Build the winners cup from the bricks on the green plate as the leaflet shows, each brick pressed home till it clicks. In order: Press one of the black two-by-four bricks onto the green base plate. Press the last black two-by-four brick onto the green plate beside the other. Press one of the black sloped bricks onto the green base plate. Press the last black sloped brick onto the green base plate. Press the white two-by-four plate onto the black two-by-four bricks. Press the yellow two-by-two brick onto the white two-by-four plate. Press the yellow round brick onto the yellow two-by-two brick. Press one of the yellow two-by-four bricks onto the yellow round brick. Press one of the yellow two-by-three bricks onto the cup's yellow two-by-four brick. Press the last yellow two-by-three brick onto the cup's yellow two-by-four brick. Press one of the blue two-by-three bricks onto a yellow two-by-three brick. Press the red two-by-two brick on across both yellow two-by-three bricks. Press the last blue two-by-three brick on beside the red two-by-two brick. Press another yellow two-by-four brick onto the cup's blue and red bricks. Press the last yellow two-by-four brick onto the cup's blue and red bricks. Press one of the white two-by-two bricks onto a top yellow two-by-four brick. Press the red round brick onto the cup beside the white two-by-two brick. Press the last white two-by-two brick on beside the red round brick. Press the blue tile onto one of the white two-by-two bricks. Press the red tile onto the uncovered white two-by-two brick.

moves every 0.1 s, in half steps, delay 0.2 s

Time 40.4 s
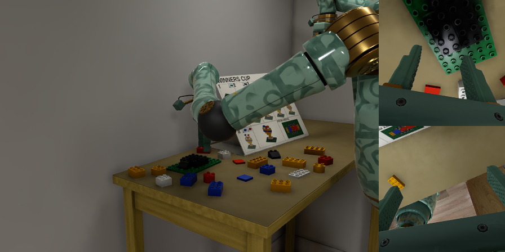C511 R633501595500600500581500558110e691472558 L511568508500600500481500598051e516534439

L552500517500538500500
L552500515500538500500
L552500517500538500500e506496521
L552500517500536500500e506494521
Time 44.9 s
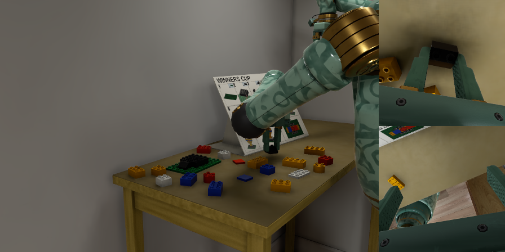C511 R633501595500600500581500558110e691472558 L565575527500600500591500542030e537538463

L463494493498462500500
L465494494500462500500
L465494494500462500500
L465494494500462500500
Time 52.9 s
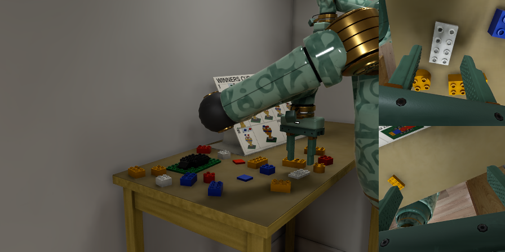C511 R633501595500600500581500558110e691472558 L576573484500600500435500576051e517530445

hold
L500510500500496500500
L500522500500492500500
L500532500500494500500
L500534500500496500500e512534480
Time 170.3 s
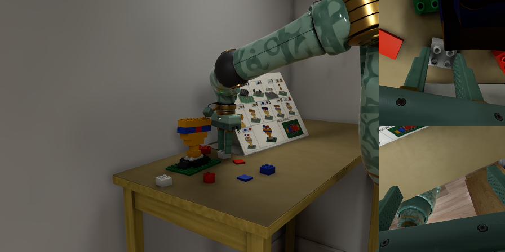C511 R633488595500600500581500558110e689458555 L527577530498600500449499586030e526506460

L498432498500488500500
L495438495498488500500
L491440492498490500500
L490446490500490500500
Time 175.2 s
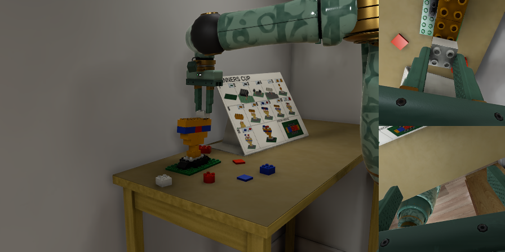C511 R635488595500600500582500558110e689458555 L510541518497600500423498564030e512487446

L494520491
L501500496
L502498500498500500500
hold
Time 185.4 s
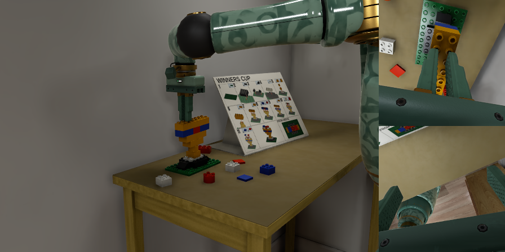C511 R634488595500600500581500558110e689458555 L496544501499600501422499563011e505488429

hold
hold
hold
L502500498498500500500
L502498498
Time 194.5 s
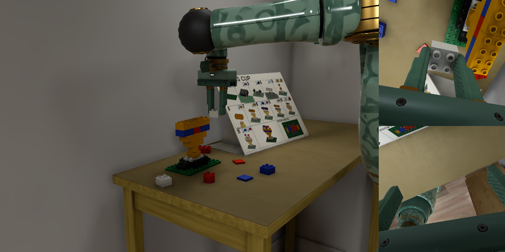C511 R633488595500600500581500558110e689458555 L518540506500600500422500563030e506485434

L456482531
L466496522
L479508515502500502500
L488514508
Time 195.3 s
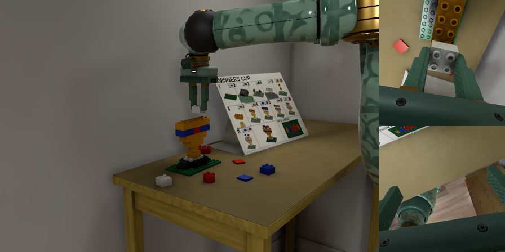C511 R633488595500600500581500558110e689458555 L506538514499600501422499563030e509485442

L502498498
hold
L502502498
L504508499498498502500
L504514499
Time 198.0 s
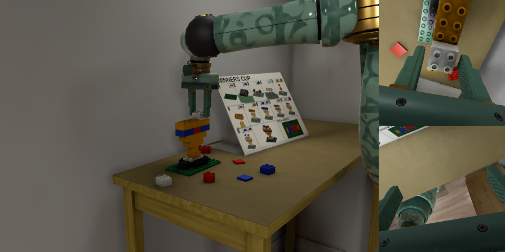C511 R633488595500600500581500558110e689458555 L507543514498600500422498562043e510488442

L502468478500512500508
L504480464498514498500
L506490454498514498500
L508498441500518500500
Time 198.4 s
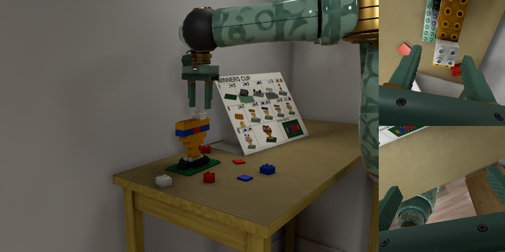C511 R633488595500600500581500558110e689458555 L507536511498600500425498566051e508484439

L510504431500522500500
L511508429498522498500
L510512433498520498500
L508518441498518500500
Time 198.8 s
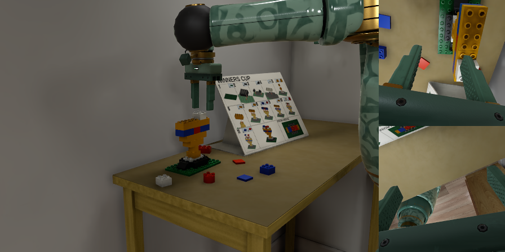C511 R633488595500600500581500558110e689458555 L509536497498600501436498576051e505484427

L507520446498516500500
L506524452498516498500
L505528458500516498500
L506532467500514500500
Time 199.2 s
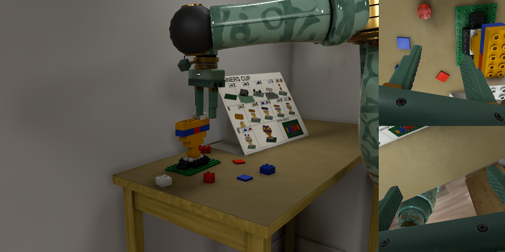C511 R633488595500600500581500558110e689458555 L510540485498600500446499584051e503486415

L505536470500514500500
L505542474498514500500
L504546478498516500500
L503550482500516500500
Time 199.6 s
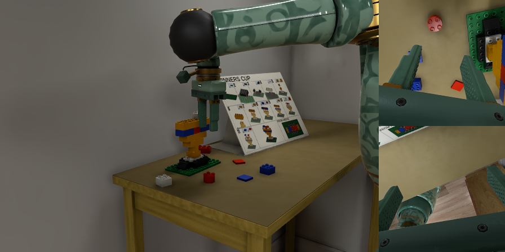C511 R633488595500600500581500558110e689458555 L511547478499600500456499590051e503490407

L502554486500518498500
L502560490500520498500
L501564494502520500500
L502558498502518500500
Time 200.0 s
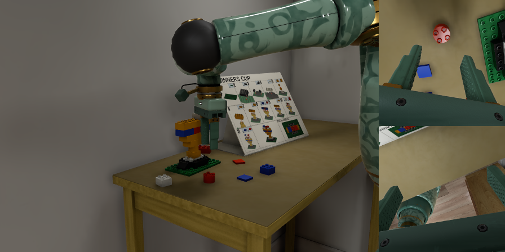C511 R633488595500600500581500558110e689458555 L512559474499600500469500595051e504494404

L502548500500514500500
L500534500500508500500
L502520498500504500500
L500508498
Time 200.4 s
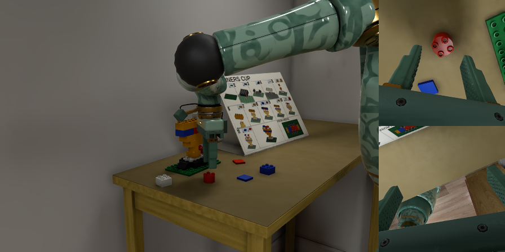C511 R633488595500600500581500558110e689458555 L512571474499600500481500598051e505500404

hold
hold
L500508500
L498520500
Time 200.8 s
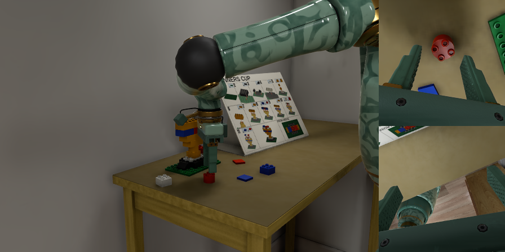C511 R633488595500600500581500558110e689458555 L512573474499600500482500598051e506501404

L498528500
L500528500
L502522500
L500512500
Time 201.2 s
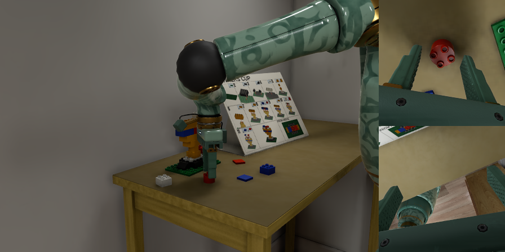C511 R633488595500600500581500558110e689458555 L511578474499600500482500598051e506503405

L500504500
hold
L500500498502502500460
L500500498502502500460
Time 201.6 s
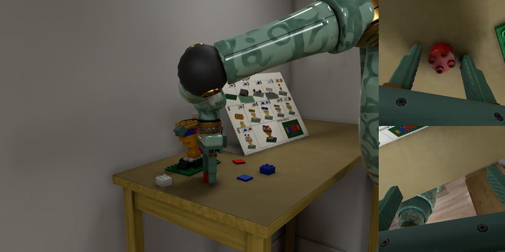C511 R633488595500600500581500558110e689458555 L512580474499600500482500598051e507505405

L500498500500500500460
L500498500500500500490
L500496500500498500490
L500482498500494500490
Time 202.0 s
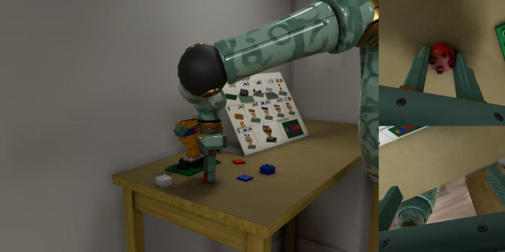C511 R633488595500600500581500558110e689458555 L512580474499600500482500598031e507505405

L500466500500486500500
L502454500500476500500
L500446500500468500500
L500444500500464500500
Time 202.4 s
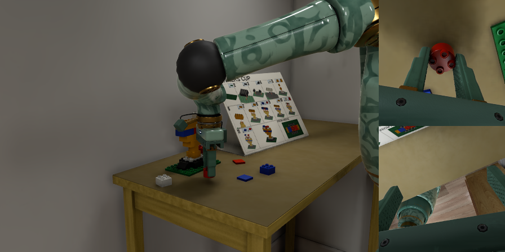C511 R633488595500600500581500558110e689458555 L511575474499600500475499597031e506503404

L500444502498464500500
L497446506498464500500
L497446508500464500500
L496446511500464500500e494470509
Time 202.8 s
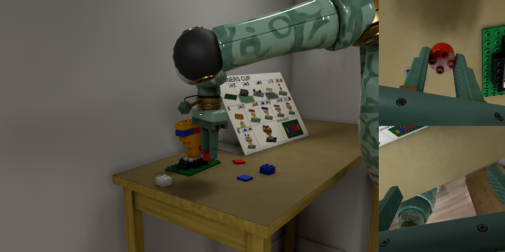C511 R633488595500600500581500558110e689458555 L511563475499600500450499587031e505498404

L496448513500464500500
L495452519500466500500
L492456523500466500500
L491458527500466500500
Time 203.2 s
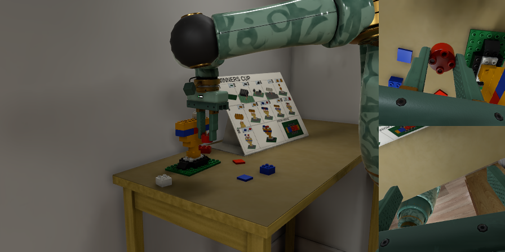C511 R633488595500600500581500558110e689457555 L510552477499600500428499569031e504492405

L491462529500468500500
L488466534500468500500
L487470538500466500500
L486474542500466502500
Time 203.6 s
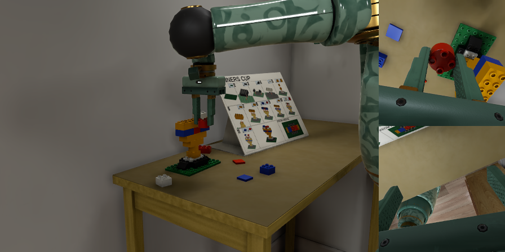C511 R633488595500600500581500558110e689458555 L508543484499600500413499549031e503488411

L484476546502464502500
L483476548502464500500
L485476548502464500500
L485480548500464502500
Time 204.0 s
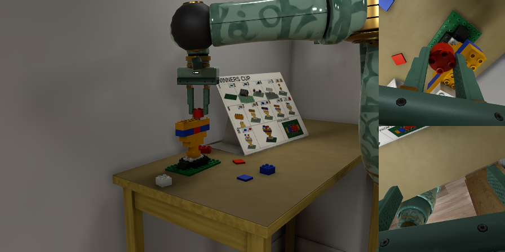C511 R633488595500600500581500558110e689458555 L505537493499600500403499524031e503484420

L484484546500464502500
L487496538502470500500
L491506527502478500500
L496514513502488500500
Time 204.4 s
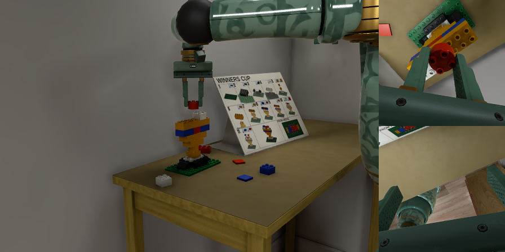C511 R633488595500600500581500558110e689458555 L501534504499600499400499497031e505481431

L499514504
hold
hold
hold
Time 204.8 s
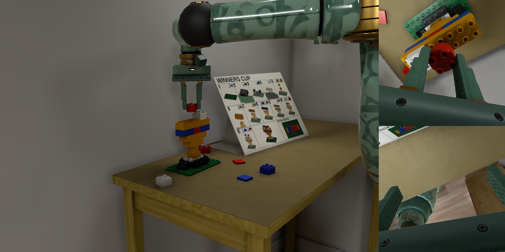C511 R633488595500600500581500558110e689458555 L501536507499600500401500489031e507482434

L502504502
L503510505
L503512505
L504512501
L504512501
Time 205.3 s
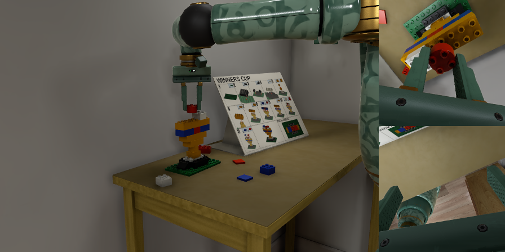C511 R633488595500600500581500558110e689458555 L501538507499600500401499489031e507483435

L502510502
L502514502
L500518500
L498522498
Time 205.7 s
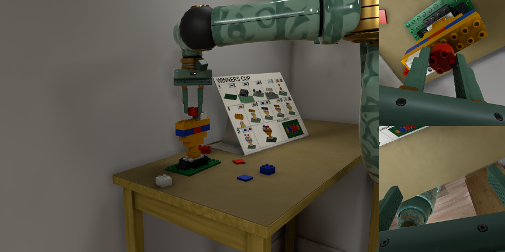C511 R634488595500600500581500558110e689458555 L502539508500600501401500489031e507484436

L497524495
L497528495496500501500
L495532495
L495536495493500503500
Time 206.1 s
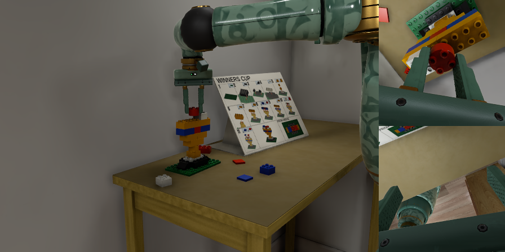C511 R634488595500600500581500558110e689458555 L502540508501600502401501489031e507485435

L493542493
L492546490
L490550490491500505500
hold
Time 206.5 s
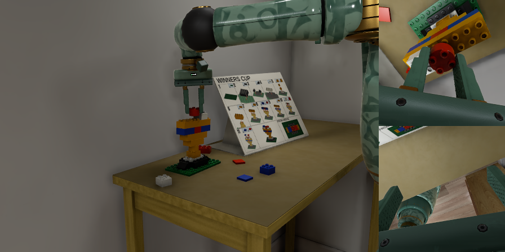C511 R634488594500600500581500558110e689458555 L502540509502600503401502489031e507485436

hold
L493524493493500507500
L499502496
L498506500495500507500
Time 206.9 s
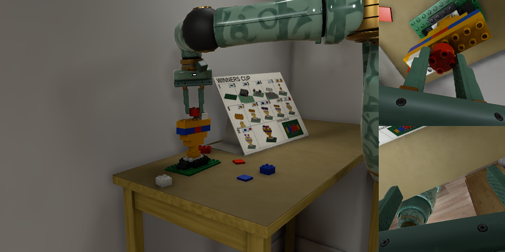C511 R635488594500600500581500558110e689458555 L503540509503600503401504489031e507485436

L500512498
L501516496
L498518498
L498520498
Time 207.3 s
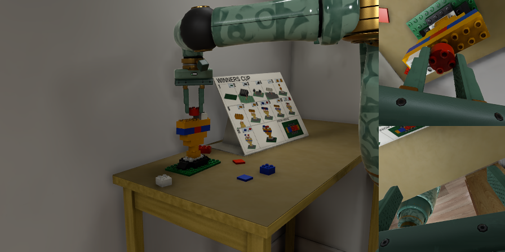C511 R634488595500600500581500558110e689458555 L503540509500600501401500489031e507484436

L498524498
L497528495
L495532495
L495536493
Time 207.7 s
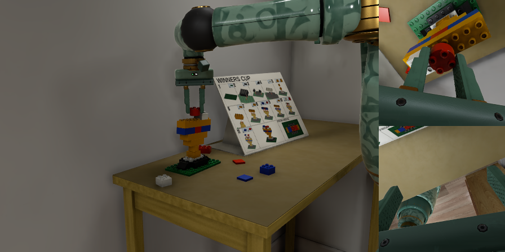C511 R634488595500600500581500558110e689458555 L503540509501600502401501489031e507485436

L493540493493500503500
L492544490491500503500
L492548490
L490548490
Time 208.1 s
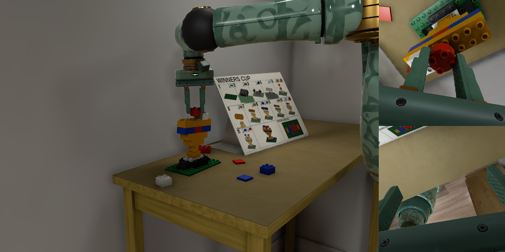C511 R634488594500600500581500558110e689458555 L503540509502600503401502489031e507485436

hold
L488548490
hold
L490544490
L493522493
L497502495493500507500
